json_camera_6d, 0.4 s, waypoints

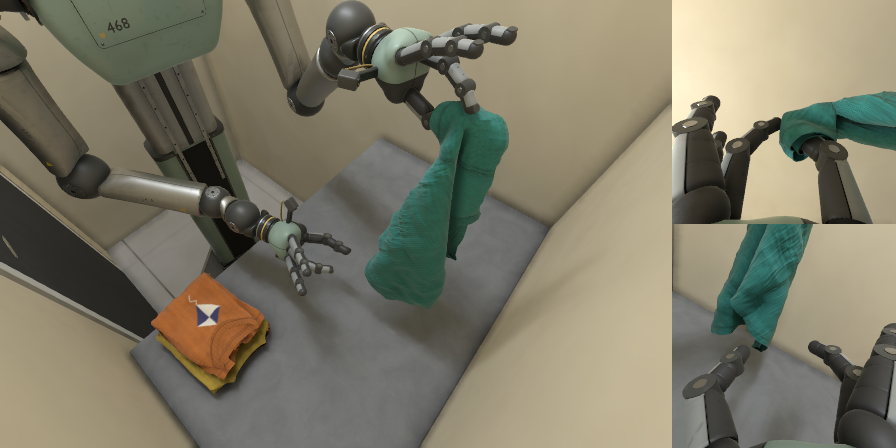R -5 73 662, 88 38 -28, -41 35 -84, 68, tips 0 -49 145, 23 103 129, 0 36 147, -23 103 129. L 148 -135 376, 54 69 -49, 2 57 82, 0, tips 0 8 146, 23 -78 145, 0 -9 149, -23 -78 145. Base. Camera 785, -2 -57 -82
{"right": {"position": [-0.005, 0.073, 0.662], "rotation": [0.227, -0.855, -0.466, -0.415, 0.348, -0.841], "gripper": 0.068, "thumb": [0.000, -0.049, 0.145], "index": [0.023, 0.103, 0.129], "middle": [0.000, 0.036, 0.147], "ring": [-0.023, 0.103, 0.129]}, "left": {"position": [0.148, -0.135, 0.376], "rotation": [-0.844, 0.449, -0.292, 0.016, 0.566, 0.824], "gripper": 0.000, "thumb": [0.000, 0.008, 0.146], "index": [0.023, -0.078, 0.145], "middle": [0.000, -0.009, 0.149], "ring": [-0.023, -0.078, 0.145]}, "base": [0.000, 0.000, 0.000]}

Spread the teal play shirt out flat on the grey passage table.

{"right": {"position": [-0.004, 0.064, 0.664], "rotation": [0.260, -0.938, -0.230, -0.441, 0.096, -0.892], "gripper": 0.050, "thumb": [0.000, -0.036, 0.145], "index": [0.023, 0.103, 0.129], "middle": [0.000, 0.031, 0.147], "ring": [-0.023, 0.102, 0.129]}, "left": {"position": [0.139, -0.135, 0.361], "rotation": [-0.850, 0.442, -0.287, 0.023, 0.575, 0.818], "gripper": 0.000, "thumb": [0.000, -0.010, 0.137], "index": [0.023, -0.078, 0.145], "middle": [0.000, 0.020, 0.133], "ring": [-0.023, -0.078, 0.145]}, "base": [0.000, 0.000, 0.000]}
